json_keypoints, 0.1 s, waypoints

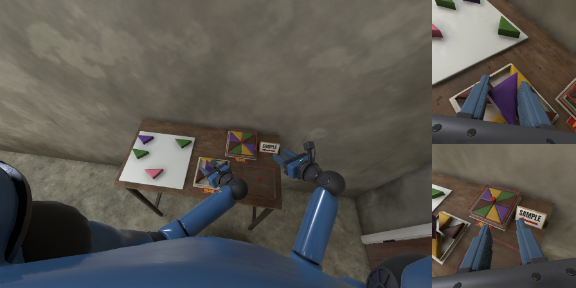R 491 -199 194, 69 44 -58, 54 -84 0, 38. L 452 90 80, 57 57 -59, 70 -71 0, 43. Base. Camera 98 9 855, 53 7 -85, 13 -99 0
{"right": {"points": [408.3, -251.4, 263.0, 475.4, -174.2, 194.0, 506.3, -222.8, 193.7]}, "left": {"points": [382.8, 21.9, 151.2, 473.9, 67.7, 80.4, 429.4, 112.7, 80.5]}, "base": [0.0, 0.0, 0.000]}

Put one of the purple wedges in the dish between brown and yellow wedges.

{"right": {"points": [408.9, -251.6, 263.6, 475.9, -174.4, 194.5, 506.8, -223.0, 194.3]}, "left": {"points": [405.3, 52.8, 141.2, 495.3, 100.6, 70.9, 452.4, 143.4, 71.3]}, "base": [0.3, -0.1, 0.000]}
